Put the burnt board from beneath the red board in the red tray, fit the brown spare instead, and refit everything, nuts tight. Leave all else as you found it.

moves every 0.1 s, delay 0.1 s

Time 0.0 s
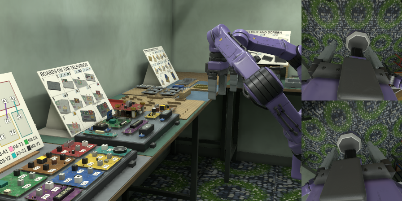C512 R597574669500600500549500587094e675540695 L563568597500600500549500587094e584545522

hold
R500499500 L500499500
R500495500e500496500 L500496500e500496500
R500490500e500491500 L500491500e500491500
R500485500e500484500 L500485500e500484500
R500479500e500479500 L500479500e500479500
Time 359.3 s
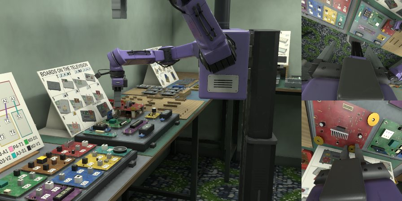C512 R463596674500600500504500400021e522542734 L474498583500600500512500599094e523475523

R501500499500582500500e499489502
R501500499500582500500
R501500499500582500500e499490501
R501500499500582500500
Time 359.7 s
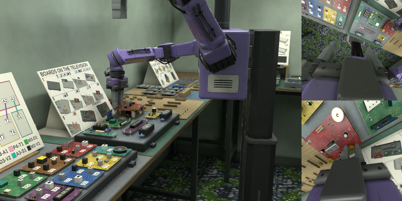C512 R463596674500600500425500434021e521538735 L475497584500600500512500599094e523475523

R501500499500582500500e498489500
R500500498500582500500
R500500498500581500500e498488500
R500500498500581500500
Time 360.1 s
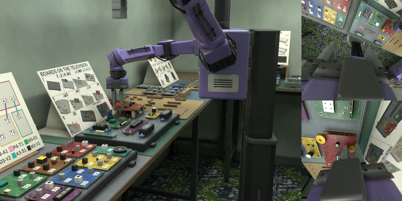C512 R463596674500600500401500516021e521534735 L475498584500600500512500599094e523475523

R500500498500582500500e498489499
R500500499500582500500
R500500499500582500500e498487499
R499500499500582500500
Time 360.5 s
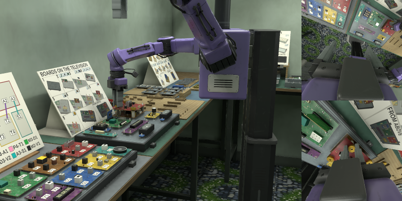C512 R463596674500600500450500586021e520530735 L475497584500600500512500599094e523474523

R499500499500580500500e498488499
R499500499500573500500
R499500499500561500500
R499500499500541500500
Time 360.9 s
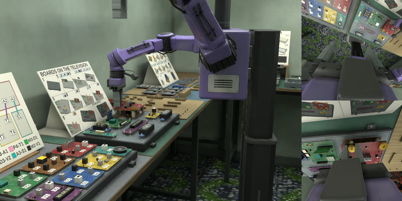C512 R463596674500600500533500595021e519526734 L475497583500600500512500599094e523475523

R499500500500523500500
hold
hold
hold
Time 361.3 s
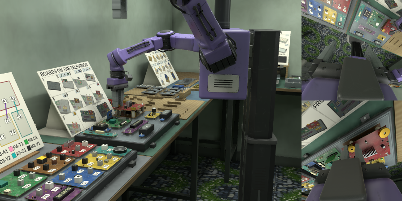C512 R463596674500600500563500578021e519523734 L475497583500600500512500599094e523475523

hold
R499500500500501500515
hold
R500500499
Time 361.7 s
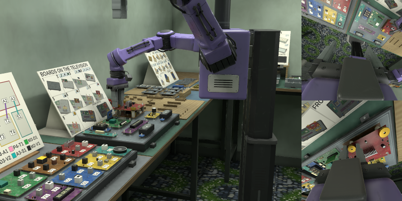C512 R463596674500600500564500577037e519523734 L475497583500600500512500599094e523475523

hold
R501495500
R501487500e501498501
R502478509500499500500
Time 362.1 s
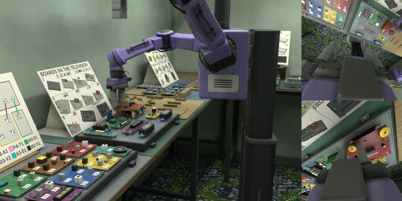C512 R463595674500600500564500577036e519523734 L475498583500600500512500599094e523475523

R505472523500496500500
R509475544500492500500
R514483565500489500500e544499535
R518492581500486500500e555507539
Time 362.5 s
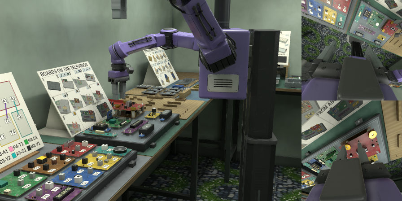C512 R464588682500600500561500580036e523521738 L474498583500600500512500599094e523474522

R520498590500485500500e560511537
R520500593501484499500e559510531
R521501593501484499500e557509525
R520506588501485499497
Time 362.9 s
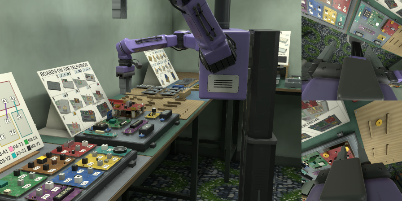C512 R470586709499600499547501588036e541523749 L475497584500600500512500599094e523475523

R518517580501486500500
R514531563501489500500
R509545540
R505548520
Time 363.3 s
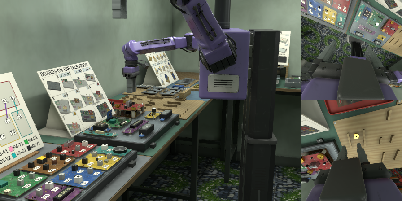C512 R476592732500600500534501594033e556526754 L475497584500600500512500599094e523475523

R502543507
R501530501
R500517500
R501508500500500500500
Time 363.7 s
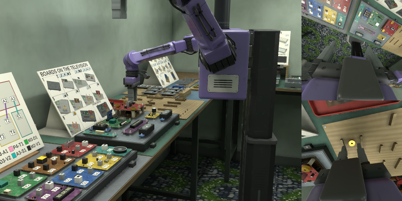C512 R477605736500600500532500595033e556528754 L474498583500600500512500599094e523475523

hold
R500500500
hold
hold
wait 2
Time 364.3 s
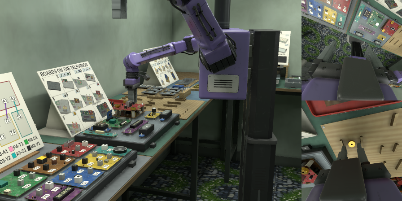C512 R477606736500600500532500595033e555528754 L475498583500600500512500599094e523475523

R500508500
R499515500
R499522500
R499522501
R500516501
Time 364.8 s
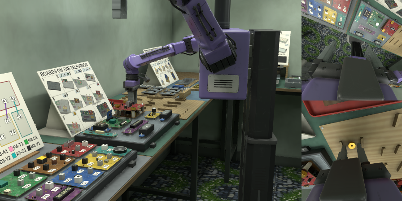C512 R476609736500600500532500595033e554529754 L475498583500600500512500599094e523475523

R500509500500500500467
R500503500
hold
hold
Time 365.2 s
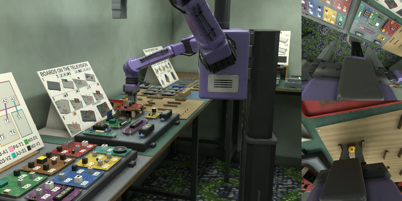C512 R476613736500600500532500595021e553530754 L475498583500600500512500599094e523475523

R500499500
R500492500
R500482500
R500466500
R500453500e511493502
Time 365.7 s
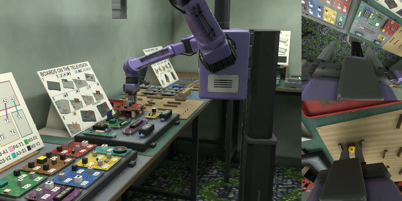C512 R476612736500600500532500595021e554529754 L474498584500600500512500599094e523475523

R500444499500499500500e511493503
R501442497500495500500
R503451492500482500500
R505463484500466499500
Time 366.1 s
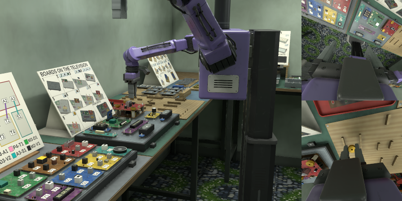C512 R476596736499600500531500595021e557527755 L475498583500600500512500599094e523475523

R508479477500450499500
R509489471500438499500
R510496468500432500500
R511499467500429500500
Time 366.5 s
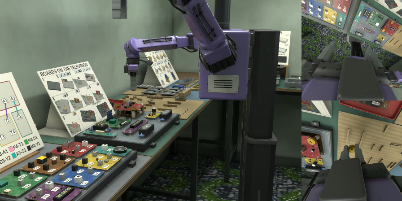C512 R478587730500600500487500599021e558525755 L475498583500600500512500599094e523475523

R511500467500428500500
R511500467500427500500e496503500
R511500467500427500500e494504499
R511500467500427500500e494504500
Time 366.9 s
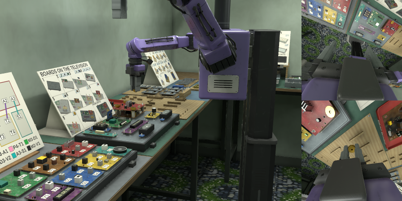C512 R481587719500600500421500562021e557525755 L475498583500600500512500599094e523475523

R511500467500428500500e492502499
R511500466500428500500e491501499
R511500466500428499500e489502498
R511499466500427500500e487502497
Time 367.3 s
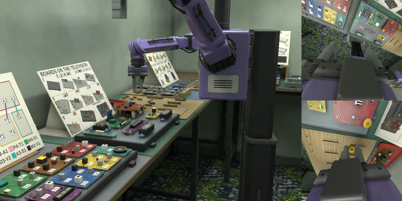C512 R485587709500600500401500488021e555526754 L475497583500600500512500599094e523475523

R511500467500427499500e488504497 Le500500500
R511500467499428500500e488504496
R511500468499429500500e486505495
R510502469499433500500
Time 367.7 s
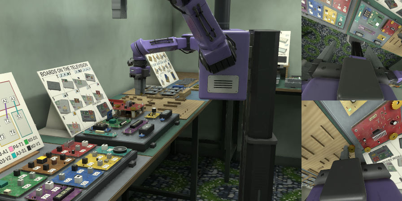C512 R488587699500600500439500421021e551527753 L475497583500600500512500599094e523475523

R508507475500446500500
R506511483500463500500
R503511491500480500500
hold
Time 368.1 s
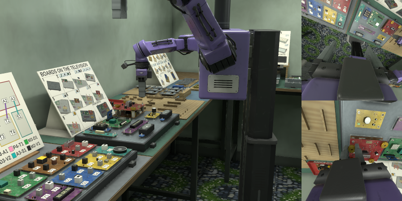C512 R491588690500600500497500400021e547529752 L475498583500600500512500599094e523475523

hold
hold
hold
R501504500
R501508500
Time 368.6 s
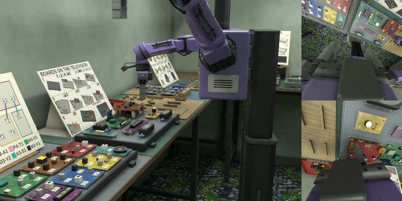C512 R491590689500600500505500400021e547529752 L475498583500600500512500599094e523475523

R502512500
R501512500
R501511500
R500510500
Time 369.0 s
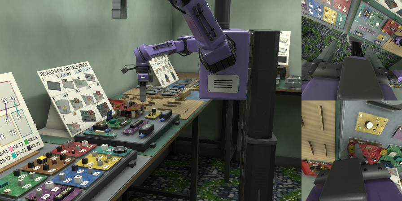C512 R491593689500600500505500400021e547530752 L475498583500600500512500599094e523475523

hold
hold
hold
hold
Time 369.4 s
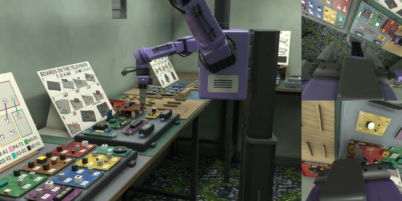C512 R491595689500600500505500400021e547531752 L475498583500600500512500599094e523475523

hold
R501501499500515500500
R501501499500531500500
R501502499500552500500e500501500
R501502499500566500500
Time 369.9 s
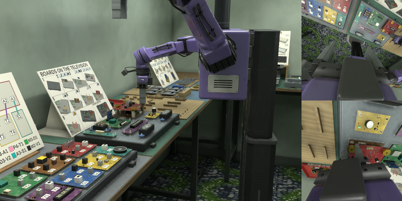C512 R491595689500600500494500400021e547530752 L475498583500600500512500599094e523475523

R501502499500575500500
R501501499500579500500
R500502499499581500500e498496499
R500502499499581500500
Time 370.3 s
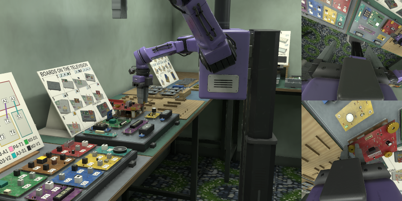C512 R491595689499600500428500430021e546530752 L475498583500600500512500599094e523475523

R500501499499581500500
R500501499499581500500e499498499
R500501499499581500500
R500501499499581500500
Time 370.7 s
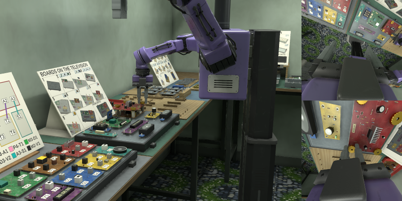C512 R491595689499600500400499510021e546528751 L475498583500600500512500599094e523475523

R500501500499581500500
R500501500499581500500e499496499
R500501500499581500500
R500501500500581500500
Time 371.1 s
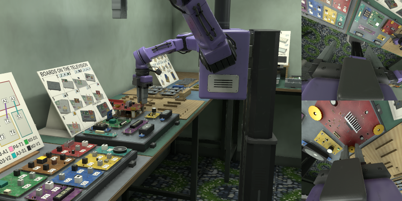C512 R491595689500600500443500582021e546526751 L475498583500600500512500599094e523475523

R501501500499581500500e500497500
R501501500499581500500
R501501500499581500500
R501501500500579500500e501497501
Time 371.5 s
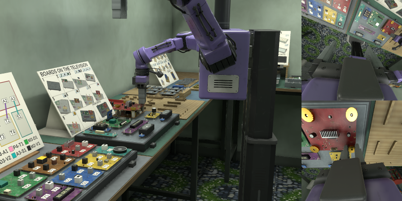C512 R491595689500600500526500596021e545525751 L475497583500600500512500599094e523475523

R501501500500572500500
R501501500500561500500
R501501500499541500500
hold
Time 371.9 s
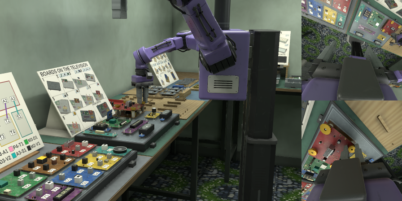C512 R491595689500600500588500548021e545524751 L475498583500600500512500599094e523475523

hold
hold
hold
R500501500500500500500
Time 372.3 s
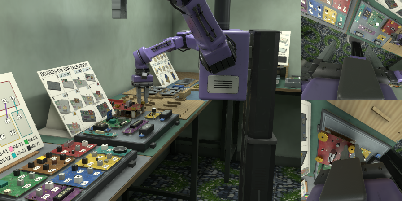C512 R491595690500600500595500531021e545523751 L475498583500600500512500599094e523475523

hold
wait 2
R501501500500500500512
hold
R500501500
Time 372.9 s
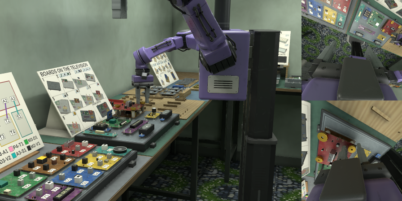C512 R491596689500600500595500530033e545523751 L475498583500600500512500599094e523475523

hold
R500500499500491500500
R500500499500476500500
R500500500500457500500e501504501
R500500500500439500500
